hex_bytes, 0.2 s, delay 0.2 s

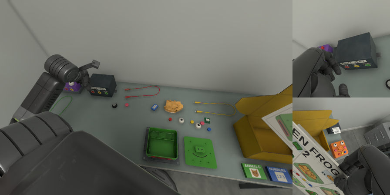R 515 92 6, -20 97 -11, 85 23 48, 0, tips 16 41 123, 21 54 125, 4 52 124, -12 51 122, -27 51 108. L -288 445 424, 5 100 2, 34 0 -94, 11, tips 18 -28 105, 18 -63 106, 6 -44 73, -10 -40 65, -21 -39 59. Base. Head 30 52. Camera 664, 0 79 62, 100 0 0

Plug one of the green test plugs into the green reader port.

7FB801801800800800FFF80080080080080080080080080080280D80F8008008005697E791382881F624DCD800800800800800800800800800800800800800800800800800800800800
